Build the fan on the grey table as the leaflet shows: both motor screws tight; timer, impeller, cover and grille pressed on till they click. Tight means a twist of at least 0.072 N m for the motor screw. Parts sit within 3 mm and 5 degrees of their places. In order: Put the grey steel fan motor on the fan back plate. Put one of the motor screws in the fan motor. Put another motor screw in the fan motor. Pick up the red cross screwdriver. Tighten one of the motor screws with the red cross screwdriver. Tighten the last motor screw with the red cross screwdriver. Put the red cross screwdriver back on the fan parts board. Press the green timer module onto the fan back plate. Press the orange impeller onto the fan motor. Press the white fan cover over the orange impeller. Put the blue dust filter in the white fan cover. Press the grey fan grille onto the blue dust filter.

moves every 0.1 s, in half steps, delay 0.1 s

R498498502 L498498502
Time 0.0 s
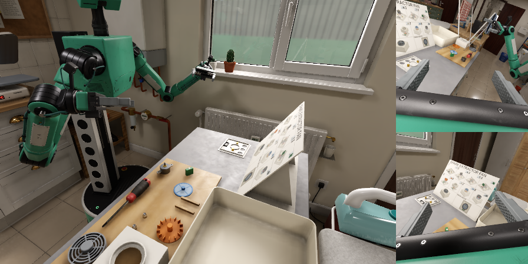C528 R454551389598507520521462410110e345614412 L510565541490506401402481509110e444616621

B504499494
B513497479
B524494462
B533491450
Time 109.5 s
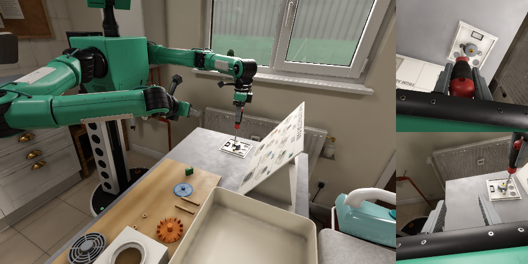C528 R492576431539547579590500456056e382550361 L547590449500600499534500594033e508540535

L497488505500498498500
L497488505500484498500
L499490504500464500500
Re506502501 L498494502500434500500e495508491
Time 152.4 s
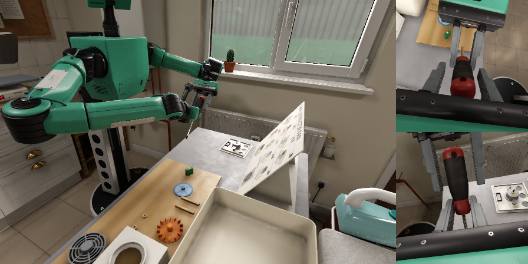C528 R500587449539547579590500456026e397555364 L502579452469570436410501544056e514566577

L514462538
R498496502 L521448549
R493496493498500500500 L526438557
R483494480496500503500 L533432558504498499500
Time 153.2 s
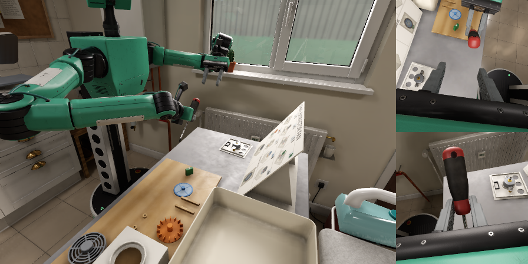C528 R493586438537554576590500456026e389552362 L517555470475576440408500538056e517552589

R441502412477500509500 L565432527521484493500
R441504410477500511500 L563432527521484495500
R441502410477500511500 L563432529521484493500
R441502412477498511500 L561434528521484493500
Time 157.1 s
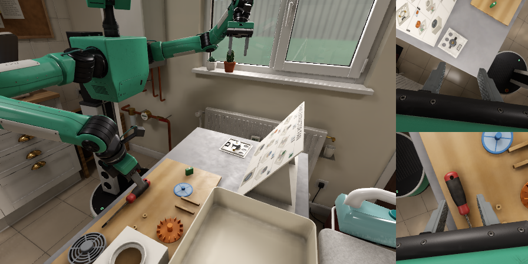C528 R453612370522594527577500436050e351540364 L545527481495593463401500515056e517519579

R525496521500536500500
R525496521500536498500
R525498521500536498500
R525498521500536500500
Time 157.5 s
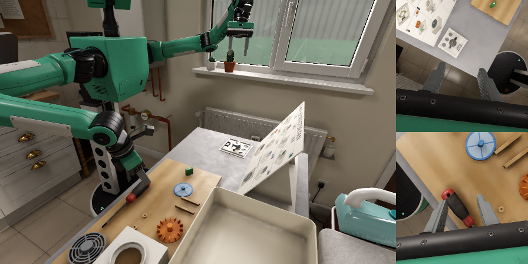C528 R459612374529594519556500417050e352541364 L545527481495593463401500515056e517519579

R525498521500536500500
R525498521500536500500
R523498521500536500500
R523498521500536500500
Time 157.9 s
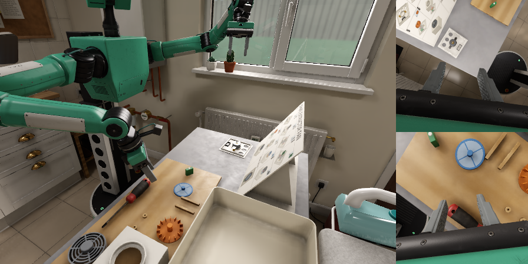C528 R466612379534594509528500404050e357543363 L545527481495593463401500514056e517519579

R523498521500536500500
R523498521500536500500
R523496521500536500500
R523496521500536500500
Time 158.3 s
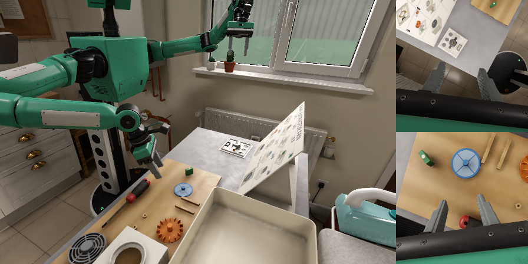C528 R471612383535594499500499400050e364546362 L545527481495593463401500515056e517519579

R523498519500536500500e544510496
R523498519500536500500
R523498521500536500500
R521498521500536500500
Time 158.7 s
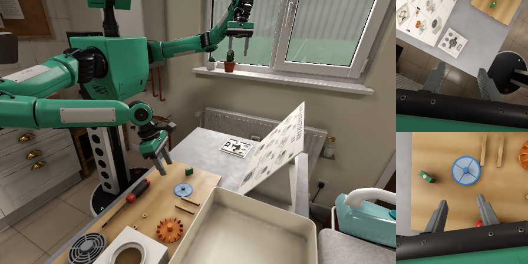C528 R476612386534594491475499403050e371548361 L545527481495593463401500515056e517519579

R521498521500536500500
R521498521500536500500
R521498521500536502500
R523498521500536502500
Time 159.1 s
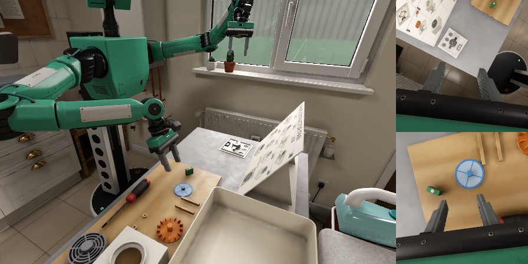C528 R481612390530593482449500414050e381552362 L545527481495593463401500514056e517519579

R523498521500536500500
R523500523500536500500
R526500527500534500500
R528502526500532500500
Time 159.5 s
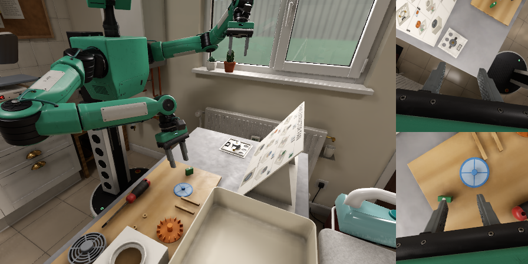C528 R487612395524594474427500432050e393556363 L545527481495593463401500514056e517519579

R526504527500526500500
R521504521500518500500
R512502514498512500500
R505500507
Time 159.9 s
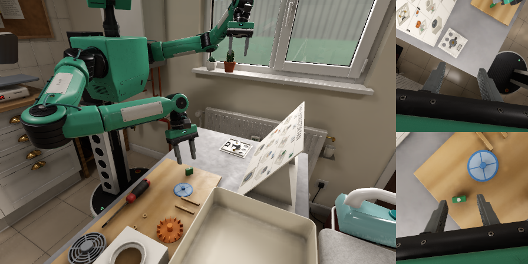C528 R493613400519594470415500447050e404560367 L545527481495593463401500515056e517519579

R501498504
hold
hold
R500512502502500500500
R500528502e505506503
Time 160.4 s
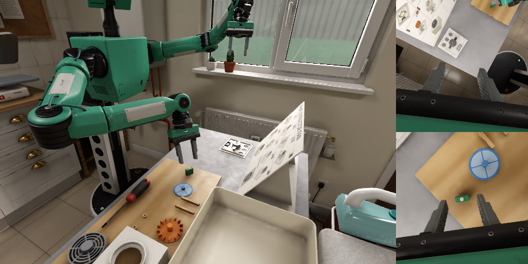C528 R494613400518593469414500449050e406561367 L545527481495593463401500515056e517519579

R500542502e505510503
R501548504
R499542504
R498526502
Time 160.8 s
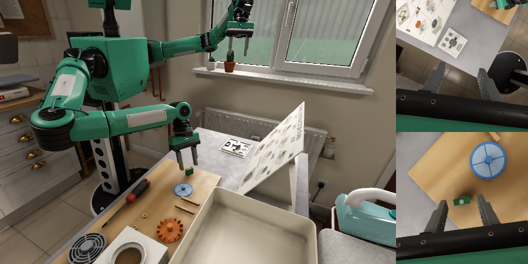C528 R494624400518594470414500449050e407564368 L545527481495593463401500514056e516519579

R498512502
R498502502
hold
R498498502500500498460
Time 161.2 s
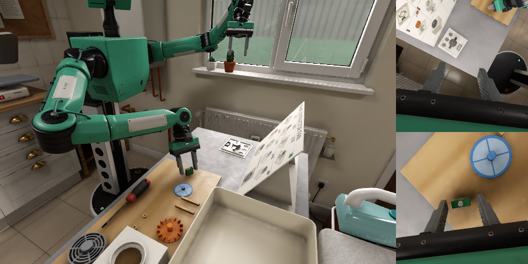C528 R494626400518594470414500449050e406565368 L545527481495593463401500515056e517519579

R498498502500500498460
R498498502500500500460
hold
hold
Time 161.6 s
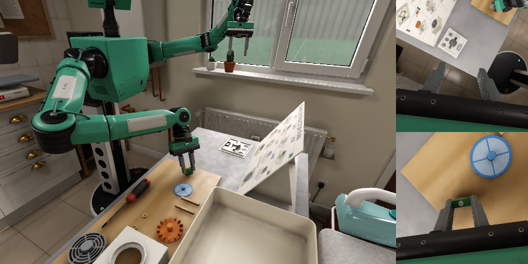C528 R494626400518594470414501449029e406565368 L545527481495593463401500515056e517519579

hold
R498482502
R501466504
R508450513500496500500
R518444528500492500500
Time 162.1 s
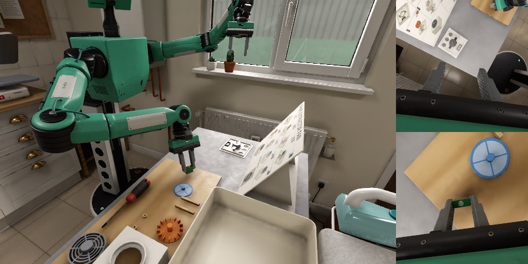C528 R495622401518594470414501449029e407563368 L545527481495593463401500515056e516519579

R538460551498488500500
R553484571498484500500
R560496580500482500500e580508539
R560498580500480500500
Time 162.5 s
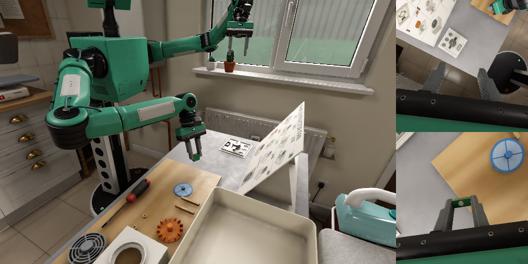C528 R503615411521594471419500442029e417563372 L545527481495593463401500514056e516519579

R558496583500480498500
R556498581500480498500
R558498581500480500500
R558498581500480500500
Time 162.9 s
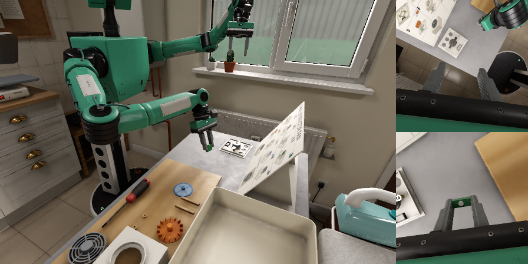C528 R518615430525594475430500429029e437565385 L545527481495593463401500515056e517519579

R558498581500480498500
R558498579502482498500
R558500579502484498500
R555504575500486498500
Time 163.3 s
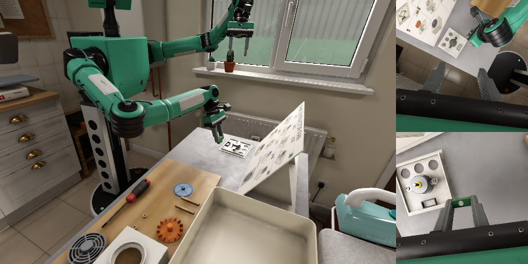C528 R530616446528594479440500420029e447566394 L545527481495593463401500514056e517519579

R543512562500490500500e545500558
R531520548500494500500e531504546
R516522524e516510528
R503520508
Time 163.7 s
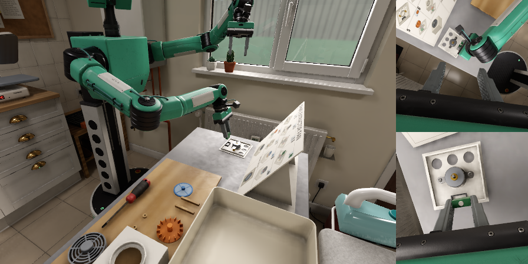C528 R541619461529594481446499416029e458567408 L545527481495593463401500514056e517519579

R498512498
hold
hold
hold
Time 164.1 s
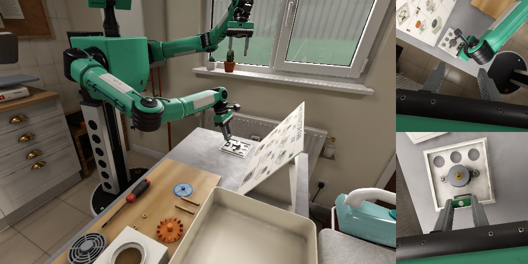C528 R542622461530594481446500416029e458568408 L545527481495593463401500514056e517519579

hold
hold
R498498498
hold
R498498498
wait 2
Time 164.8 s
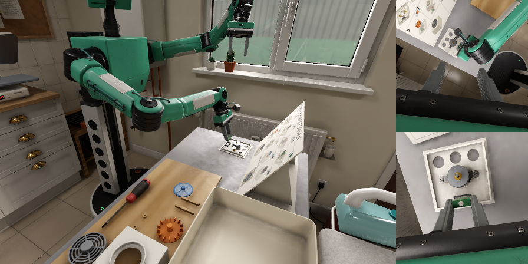C528 R541622460529594481446500416029e458568408 L545527481495593463401500515056e517519579

R496512503500498500500
R496524503500498502500
R498526500
R498520500
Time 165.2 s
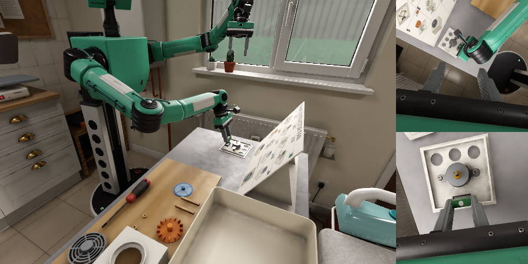C528 R541626460529594481447499415029e457570408 L545527481495593463401500515056e517519579

R498518500
R496520501
R496524501
R498526500
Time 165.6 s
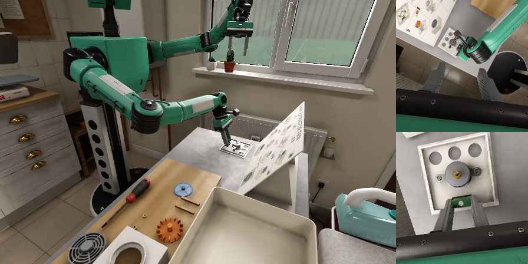C528 R541629460530593481447500415029e457571409 L545526481495593463401500515056e517519579

R498520500
R498518500
R498508500
R496500501
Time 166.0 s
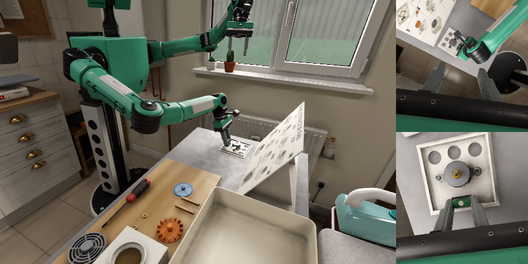C528 R541629460530594481447499415029e457571409 L545527481495593463401500515056e517519579

R496498501
hold
hold
hold
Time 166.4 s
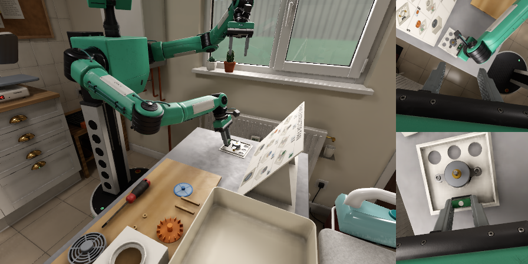C528 R541629460529594481447499415029e457571409 L545527481495593463401500514056e517519579

R498496500
R498496500500500500513
hold
hold
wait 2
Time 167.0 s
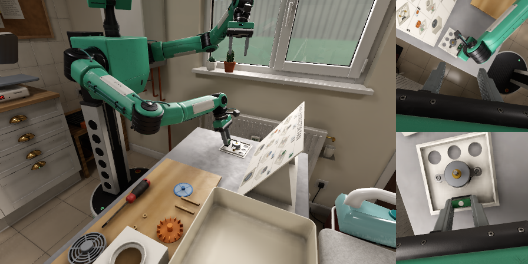C528 R541629460529594481447499415029e457571409 L545527481495593463401500515056e517519579

R498498500
hold
hold
R498484500
R498466500
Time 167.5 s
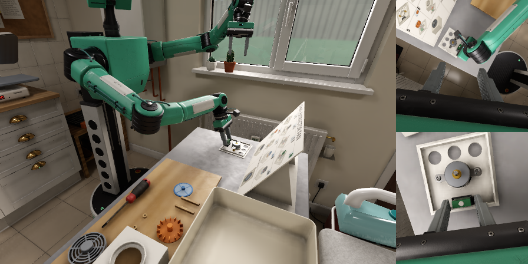C528 R541628460529594481447499415042e457570408 L545527481495593463401500514056e517519579

R495442495
R487428482
R475442453
R463468426500502500497
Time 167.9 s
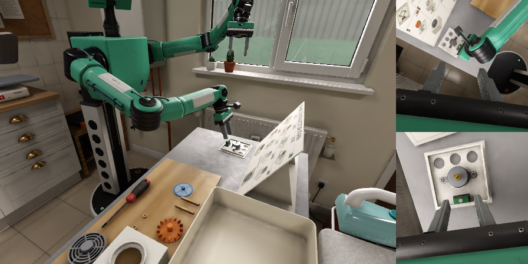C528 R540617459529594481447499415042e457566406 L545527481495593463401500515056e517519579

R457486411
R455494410500502498500
R455498410
R457500409498502500500
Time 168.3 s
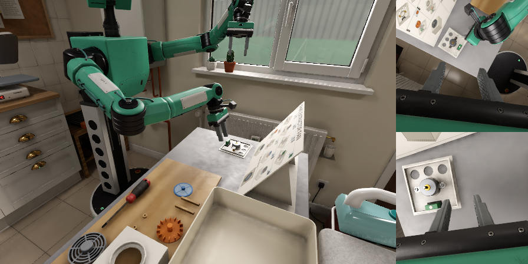C528 R530613438530593481446500416039e441563387 L545527481495593463401500515056e517519579

R457498409498502500500e436488447
R455498412500502500497e432488449
R455498412500502500500e431488453
R455498410500502498500
